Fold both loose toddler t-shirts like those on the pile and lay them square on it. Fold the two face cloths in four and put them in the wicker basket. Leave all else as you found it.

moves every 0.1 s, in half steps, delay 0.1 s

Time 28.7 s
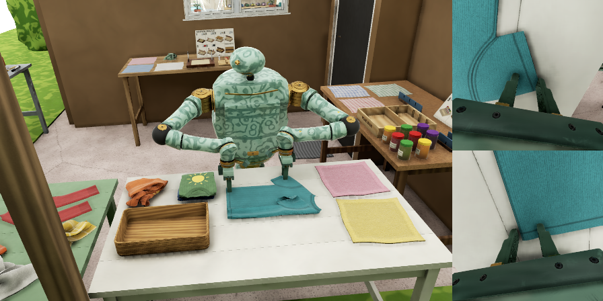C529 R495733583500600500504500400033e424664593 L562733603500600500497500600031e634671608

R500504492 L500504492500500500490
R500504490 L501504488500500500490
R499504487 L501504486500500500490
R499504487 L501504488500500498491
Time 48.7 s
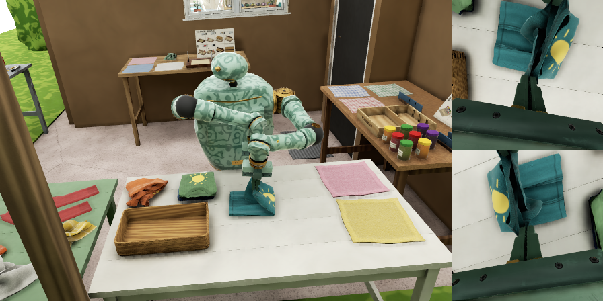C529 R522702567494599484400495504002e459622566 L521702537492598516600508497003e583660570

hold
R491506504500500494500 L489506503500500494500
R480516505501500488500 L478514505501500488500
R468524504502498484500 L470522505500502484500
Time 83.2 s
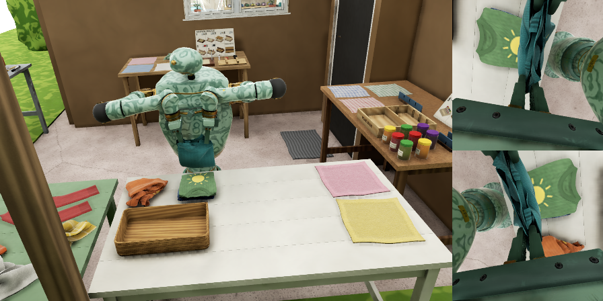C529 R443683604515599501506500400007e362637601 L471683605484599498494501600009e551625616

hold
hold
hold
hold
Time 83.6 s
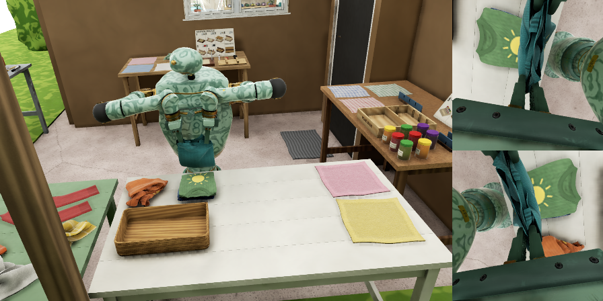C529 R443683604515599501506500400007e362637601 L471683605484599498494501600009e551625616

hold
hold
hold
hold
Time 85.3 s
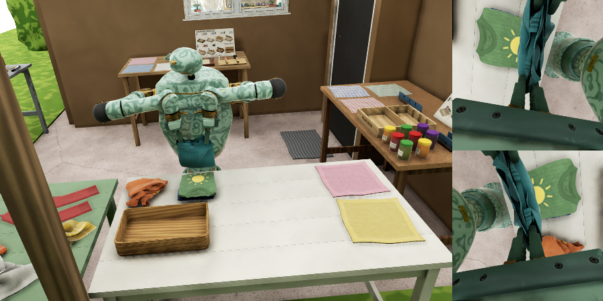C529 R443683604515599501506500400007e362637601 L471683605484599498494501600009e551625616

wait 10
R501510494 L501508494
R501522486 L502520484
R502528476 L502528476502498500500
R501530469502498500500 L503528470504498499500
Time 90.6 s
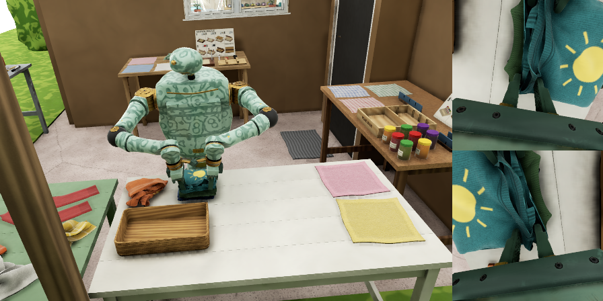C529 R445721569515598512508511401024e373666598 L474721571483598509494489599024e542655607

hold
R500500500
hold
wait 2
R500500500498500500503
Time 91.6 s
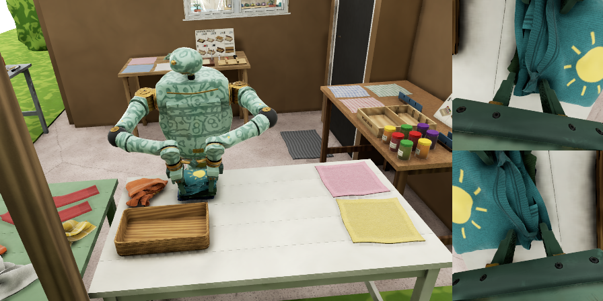C529 R445721568515598511508510401042e374666598 L474721570483598509494490599042e541656607

hold
hold
hold
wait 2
R500500490500500500518 L500500490500500500518
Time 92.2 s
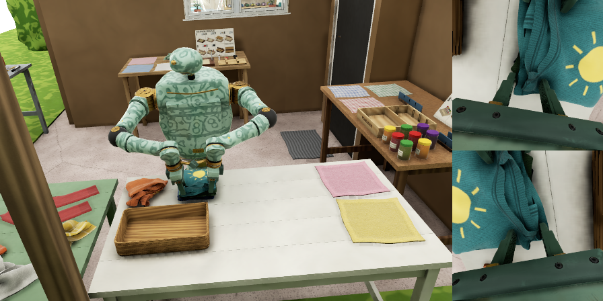C529 R445721567515598511508510401042e374666598 L474721569483598509494490599042e540656607

R499500481 L502500482
R500500485 L501500486
L501498496
hold
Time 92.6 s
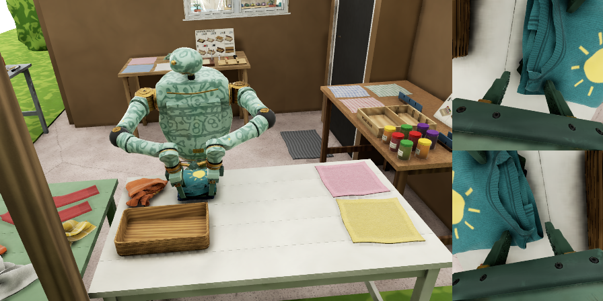C529 R445721564515598512508511401060e375666597 L475722566483598510494489599060e539656606

hold
hold
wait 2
R500498482496502501500 L502498482496500499500
R499494465491502502500 L505492464490498498500
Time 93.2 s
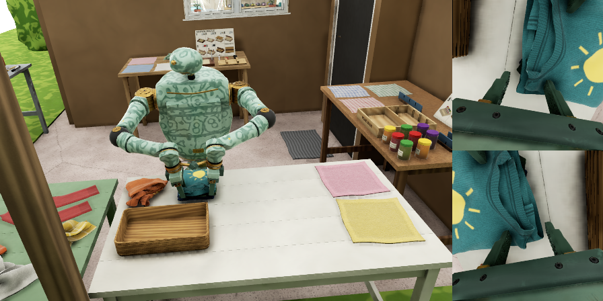C529 R445721564515598511508510401060e375666597 L475721566483598509494489599060e539656606

R496468468487500501500 L508466469486498497500
R492440484485500502500 L510440484484500496500
R487426503488502507500 L513428505490500491500
R481430518495502511500 L516430520497500489500
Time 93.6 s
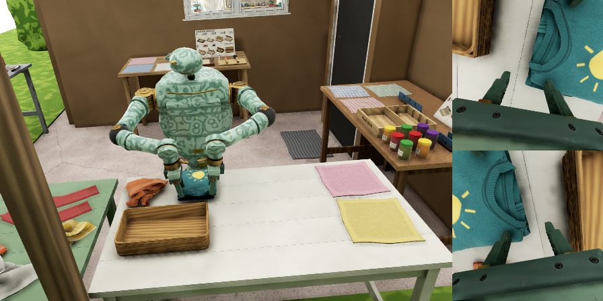C529 R444714558514599503507502400060e376662596 L476714560486599500493499600060e539652606

R472436520499510512500 L517436523500498490500
R464442520501520513500 L517444523502496492500
R454446518501526511500 L519446521501494494500e512452511
R444448517500528510500 L520446519501494494500
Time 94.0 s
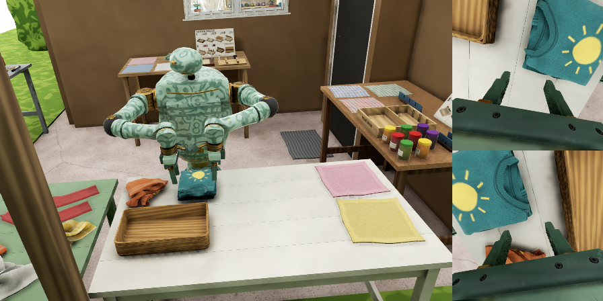C529 R438700561505600499499500400060e372651597 L480701564493600499492500600060e542642608

R436450517500528510500 L520450517501494494500
R432456516501528513500 L518458517501494494500
R430464518501528513500 L517466515501494494500
R429472519501528513500 L515472514501496494500
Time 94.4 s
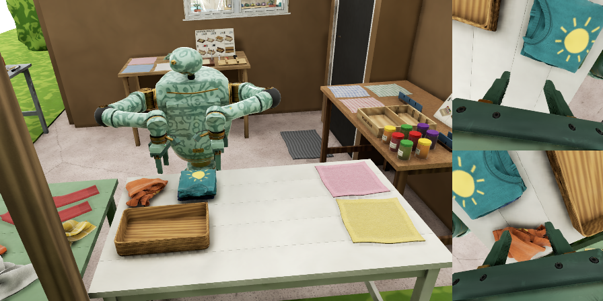C529 R424690565497600498478498403060e363640600 L484690568497600499487501599060e545632611

R429480521505526512500 L511478513501498496500
R430484524511524513500 L510484511500498498500
R432488526513522514500 L508490510
R431492528513522514500 L508492510
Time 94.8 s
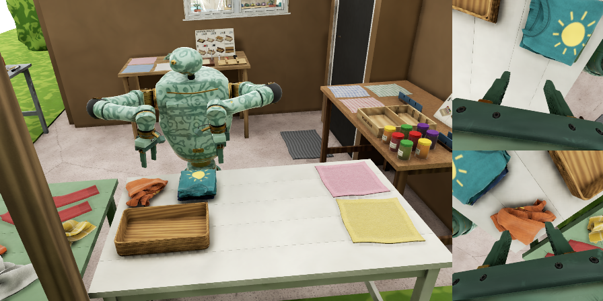C529 R409685569488599503459498409060e354633606 L487685570500600500484500599060e546628612

R428494532513522514500 L506492508
R430494534513520514500 L504494507
R444496527512516511500 L503496505
R460498519509510506500
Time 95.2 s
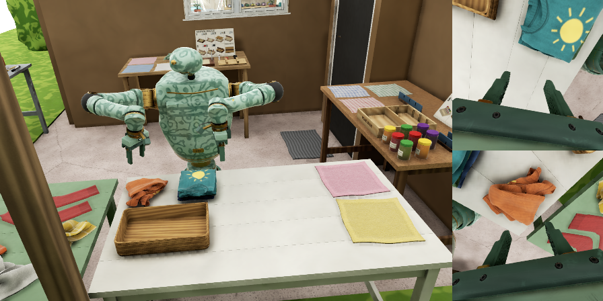C529 R394684576480597515445501417060e347629612 L489684572500600500484500599060e548627614

R479500511505506503500 L501500502
hold
R500498502500500502500
hold
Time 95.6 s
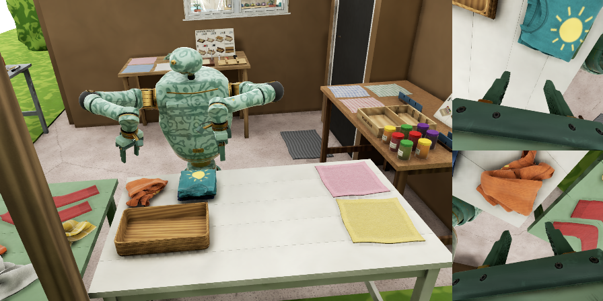C529 R388683578478596520440503420060e345628614 L489684572500600500484500599060e548627614

R500500500500498500484
R494502499499492498500
R489504495495484497500
R482504491491474494500e475528510
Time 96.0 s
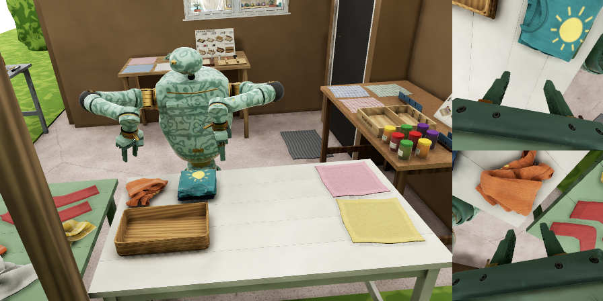C529 R388684578478596518443502418044e344628614 L489684572500600500484500599060e548627614

R480506491489468493500
R478508490487468493500 L500498500
R480506491487468493500
R480508491489468493500
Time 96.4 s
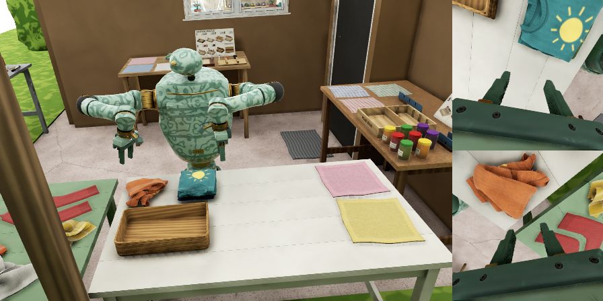C529 R384685576480598506462498408044e338635618 L489684572500600500484500599060e548628614

R480508491490468491500
R482510491490466491500
R482508491489466493500
R484508492487468493500
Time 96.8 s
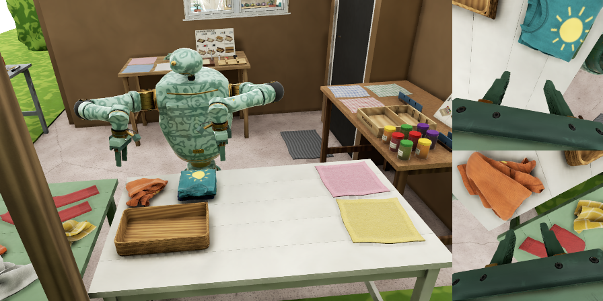C529 R380687574487599495486493401044e332641623 L489684572500600500484500599060e548628614

R484510492487468493500
R485510492489468493500
R485510492489466493500
R487510493489466493500
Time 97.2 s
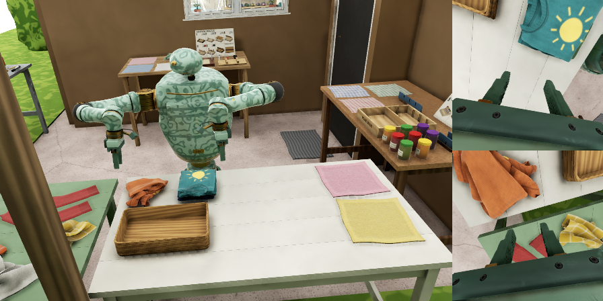C529 R376690571495599484510484402044e327647629 L489684572500600500484500599060e548628614

R489510493489468493500
R491510494488468491500
R491510496488466491500
R493512496489466493500
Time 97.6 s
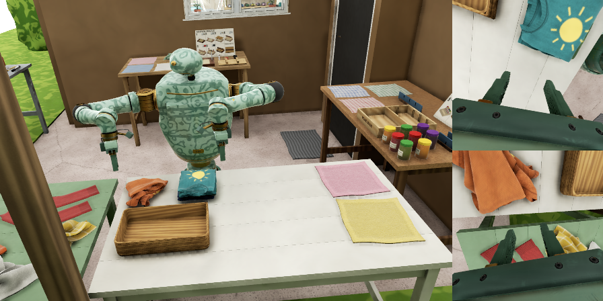C529 R374692570506597476533475409044e323651636 L489684572500600500484500599060e548628614

R495512495489468493500
R497512495489468493500
R497512497490466491500
R497512497492466490500
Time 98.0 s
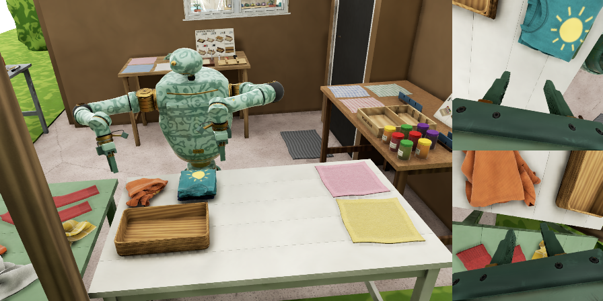C529 R373695569519594472553466422044e320653642 L489684572500600500484500599060e548628614

R499512496494466490500
R501512496497468489500
R500514498497466489500
R500514498497466489500
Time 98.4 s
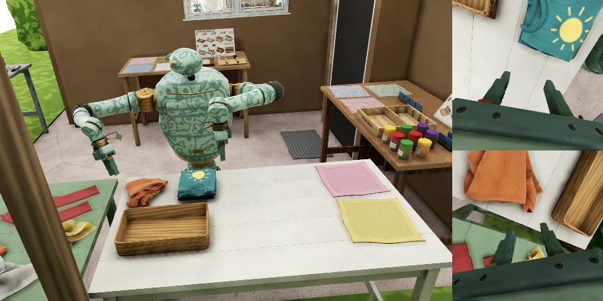C529 R373698567533591475568458439044e319654645 L489684572500600500484500599060e548628614

R502514499497466489500
R503514497497466489500
R502516499497466489500
R500516498497466489500
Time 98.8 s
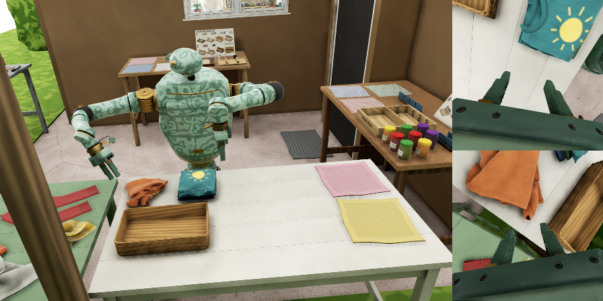C529 R373701567547587483577450459044e320656643 L489684572500600500484500599060e548628614

R500516498497468489500
R504518499497466489500
R504518499496466491500
R504518499496466491500
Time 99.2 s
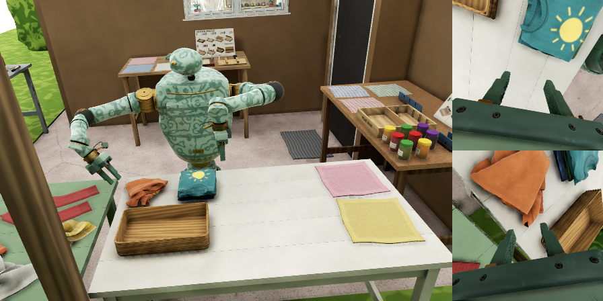C529 R373705566558582495580442481044e322660639 L489684572500600500484500599060e548628614

R504516499497468489500
R504518499497468489500
R504518501497468489500e523510467
R506518501497466489500e527512466
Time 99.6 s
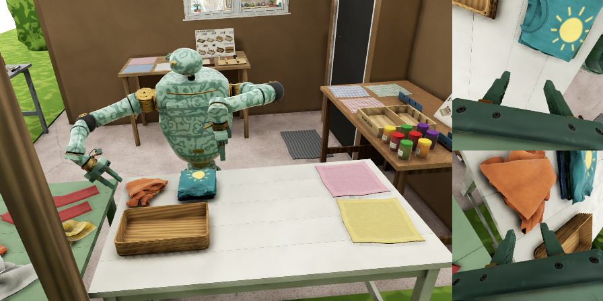C529 R374709566564576508576436503044e326664633 L489684572500600500484500599060e548628614

R506518501496468491500e529520466
R506518501498474493500e526524471
R504510499500482494500e519516480
Re511508490
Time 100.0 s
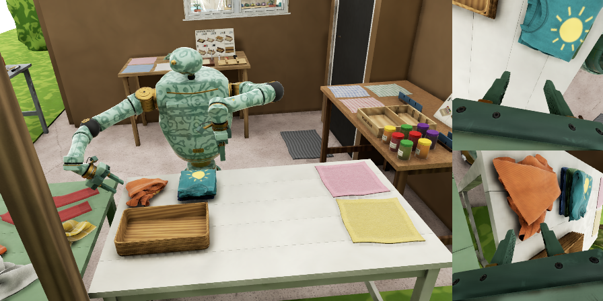C529 R375713565566572522568430522044e332667626 L489684572500600500484500599060e548627614

hold
hold
hold
R503506505500500500494
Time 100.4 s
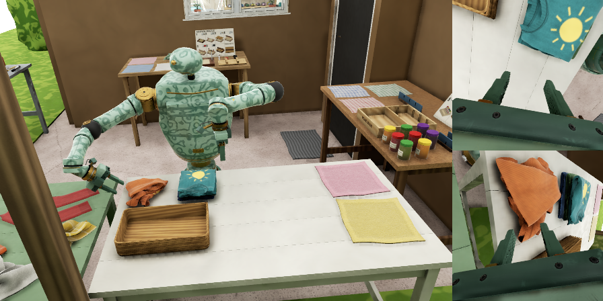C529 R375713565567571524566429524044e333668624 L489683572500600500484500599060e548627614

R508512510
R511518515e497520512
R513520516e499528514
R513522514e501526513
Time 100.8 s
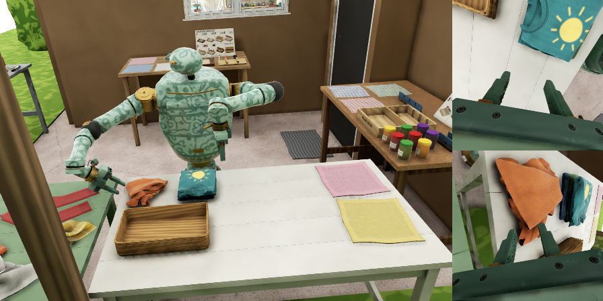C529 R377716567567571524566429524038e333671626 L489684572500600500484500599060e548627614

R516522512500500502500e500520510
R517522513
R518522511
R518520509
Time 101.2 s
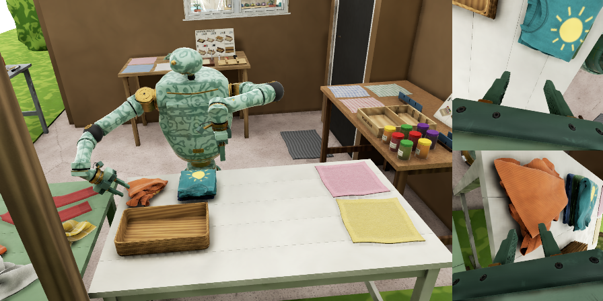C529 R380721570566571524567430524038e332675628 L489684572500600500484500599060e548628614

R521518507
R517516506
R511510505
hold
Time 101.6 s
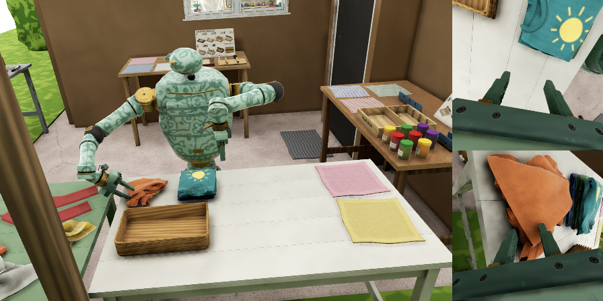C529 R384726571566571524567430524038e333678629 L489684572500600500484500599060e548628614

hold
R500500500
hold
R500498502500500500462
R500498502
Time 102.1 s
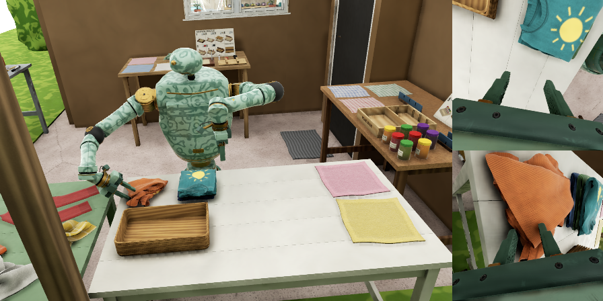C529 R385726572566571524567430524038e333678629 L489684572500600500484500599060e548628614

hold
hold
hold
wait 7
R505478503500506500500
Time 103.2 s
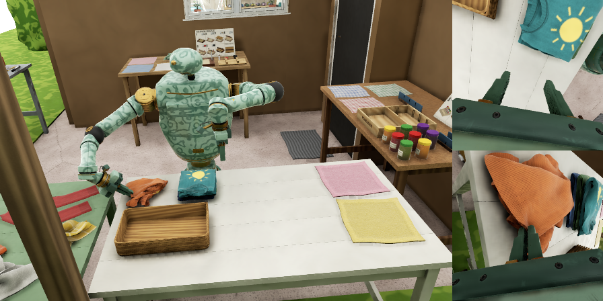C529 R385726572566571524567430524004e333678629 L489684572500600500484500599060e548628614

R509456506500512502500
R511438507497516503500
R515430508499520504500
R515432508501522504500
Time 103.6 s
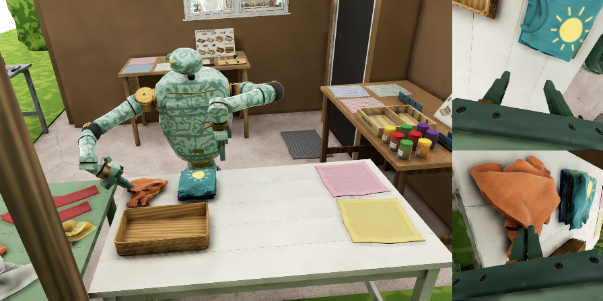C529 R387716573566573517571432518004e329674632 L489684572500600500484500599060e548628614

R513440507503524505500
R511450507509524506500
R509458504515524508500
R511462505516526508500
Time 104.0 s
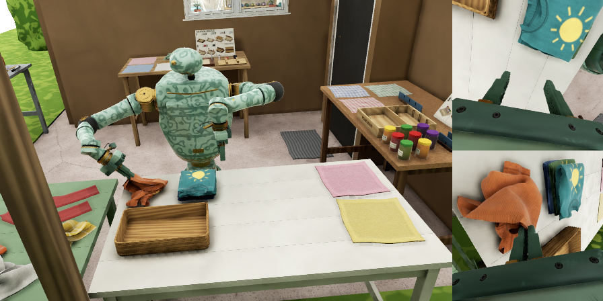C529 R390704574565576508576435502004e325668636 L489684572500600500484500599060e548628614

R511464505516526510500
R509466504516526510500
R509470504516526508500
R509472504516526508500
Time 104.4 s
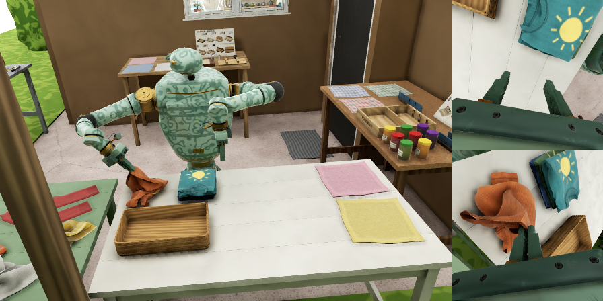C529 R392697575560580505579442478004e325664635 L489684572500600500484500599060e548628614

R507472504516526510500
R509472504516526510500
R509472504516526508500
R507470504516526508500
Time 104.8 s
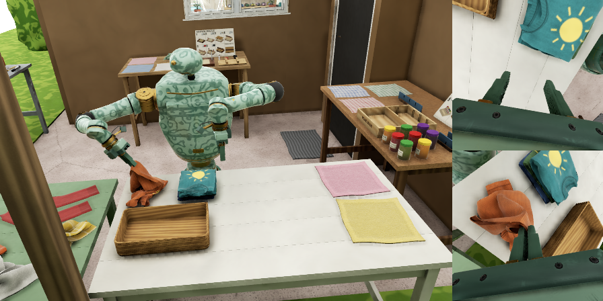C529 R394691576554584503576452457004e325661634 L489684572500600500484500599060e548628614

R507470504516526508500
R507468504515528508500
R507468504513528505500
R507468504514530503500e501476496
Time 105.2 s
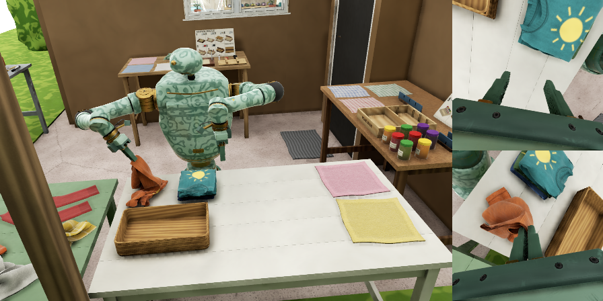C529 R395684576550587502568463437004e326657631 L489684572500600500484500599060e548628614

R507468504512530501500
R505468503512530501500
R505468503512530503500
R505468503512528503500
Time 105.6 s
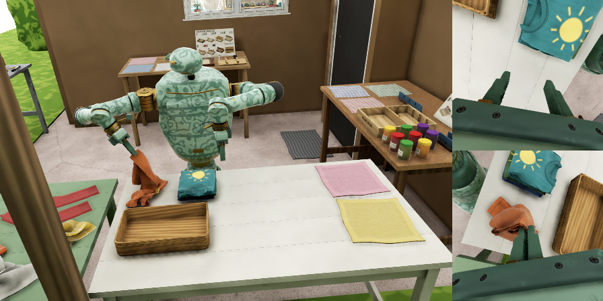C529 R396678577548588499552471420003e326652631 L489684572500600500484500599060e548627614

R507468504512528501500
R505468503512530501500
R505468505512530503500
R505468505512530503500
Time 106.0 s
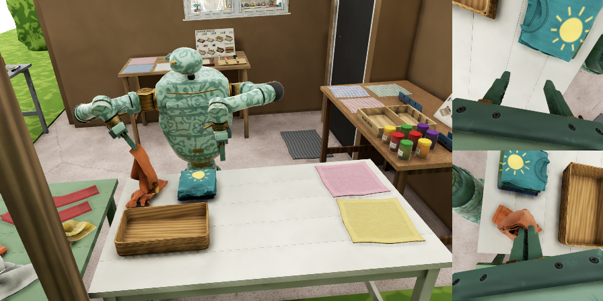C529 R397671577546589496533479408003e327649630 L489684572500600500484500599060e548627614

R505470503512528503500
R504476501510522500500
R502484500506516500500
R500490502
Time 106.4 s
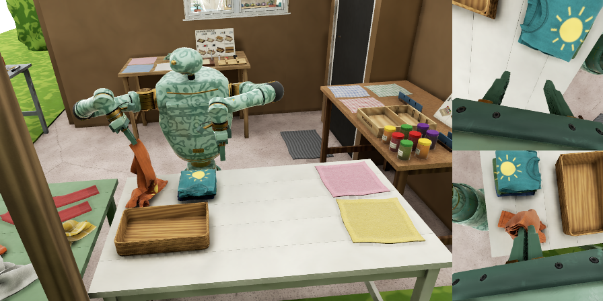C529 R398665578543590495515487402003e328645628 L489684572500600500484500599060e548627614

R500496502502502500500
hold
hold
hold
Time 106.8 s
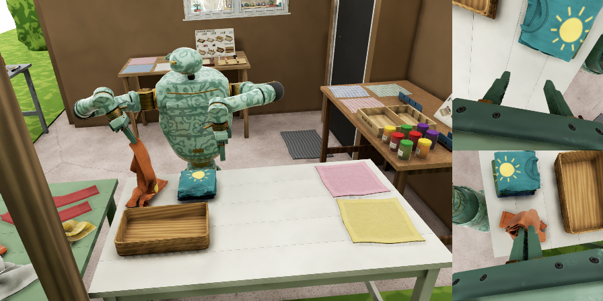C529 R398665578543590495513488402003e328644628 L489684572500600500484500599060e548627614

R501496502 L500496502
R501488502e500492502 L500488502e497490503
R499478504498502500500e501484504 L500478502e497480505
R499470504e503476505 L501470504e496474507
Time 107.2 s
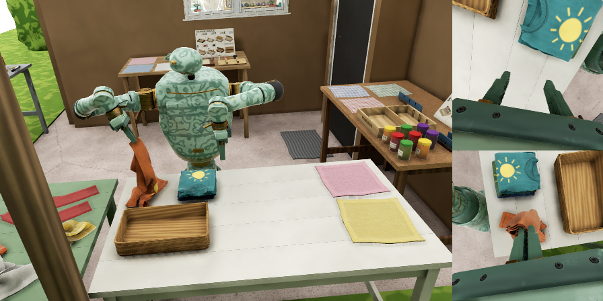C529 R398663578543590495513488402003e328643628 L489682572500600500484500599060e548627614

R499464504e505468503 L501462504e496468509
R500458502e508464502 L500458502e494466509
R500450500e508458502 L500450500e491460510
R501454502e507458504 L500454502e493460511
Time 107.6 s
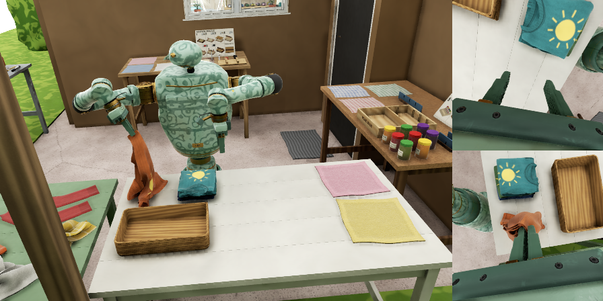C529 R398654578543590494512487402003e329637629 L489673573500600500484500599060e547620616

R501454502e505458503 L500456502e494458509
R500460502e505462503 L500460500498500500500e494464509
R500468500e503468505 L502468500e496470507
R500468500e503470503 L501470502e497470505
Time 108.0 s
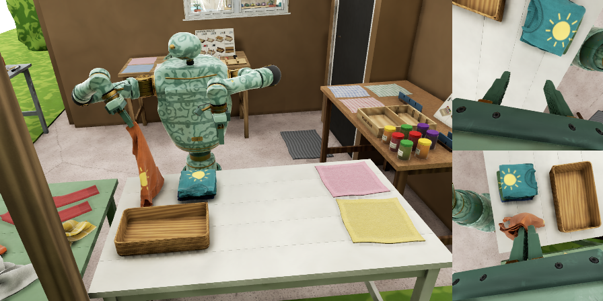C529 R398645578543590494512487402003e330628630 L489664573500600499484501599060e545611618

R500466502e505468503 L500466502e494470507
R500460502e505460505 L500458500e492464506
R500458502e505456505 L500458502e492460506
R501456502e505454503 L500456502e492458506
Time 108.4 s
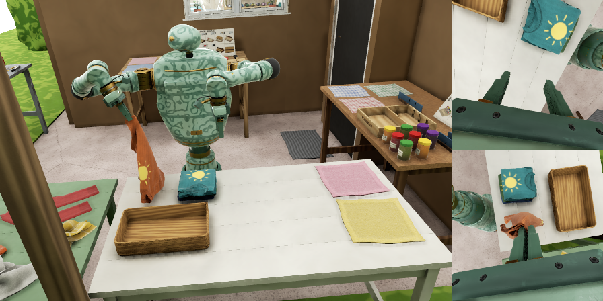C529 R398637578543590494512487402003e331620631 L489656573500600499484501599060e544604620

R500456500e505456503 L500456500e492460506
R500458500e505458503 L500458500e494462507
R500458502e505460503 L502458500e494462507
R500462500e503464503 L501462502500500500500e495466505
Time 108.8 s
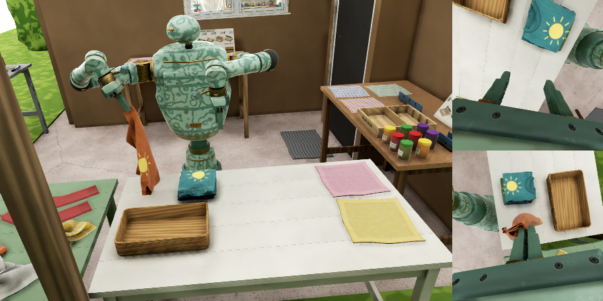C529 R398628578543590494512487402003e332610632 L489646573500600499484501599060e543595621

R500466500e504468501 L500468502e495470503
R502464500e503464503 L500464500e495466503
R500458502e503456503 L500458500e495462505
R500460502e503460503 L500460502e495464505
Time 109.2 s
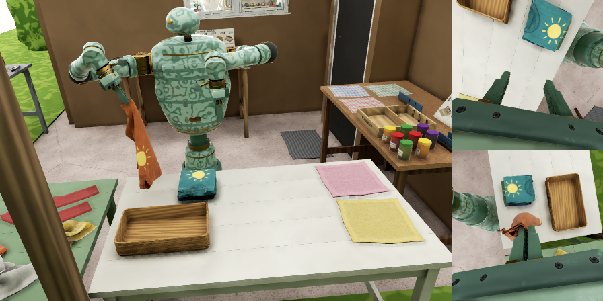C529 R398619578543590494512487402003e333602632 L489638572500600499484501599060e542587622

R500464502e504466501 L500466502e495470503
R500466500e504466501 L500466500e497470503
R500466500e504464501 L500466500e497468503
R500460502500500500500e504462501 L501460502e495464503
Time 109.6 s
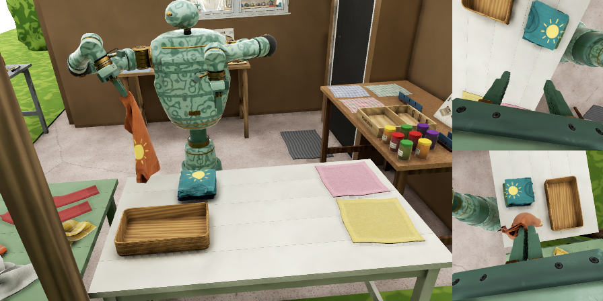C529 R398612578543590494512487402003e334594633 L489631572500600499484501599060e541580623

R500466502e504466501 L501466502e496470501
R502466500e504466501 L500466500e496470501
R502464500e504464501 L500464500e496466501
R500460500e504460501 L500460500500500500500e497462503
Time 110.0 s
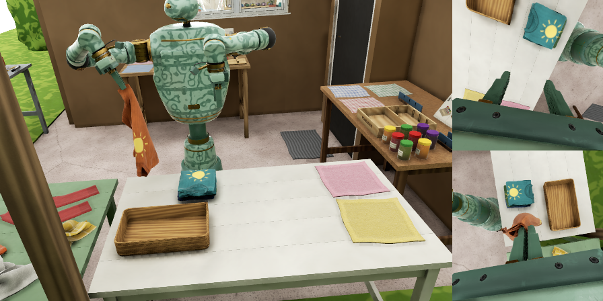C529 R398604578543590494513487402003e335586633 L489623572500600499484501599060e540573624

R500462502e501460502 L500464502e496464501
R500470502e501466502 L501470502e498472500
R500480500e502478500 L502480500e500482500
R500488500e502488499 L500488500
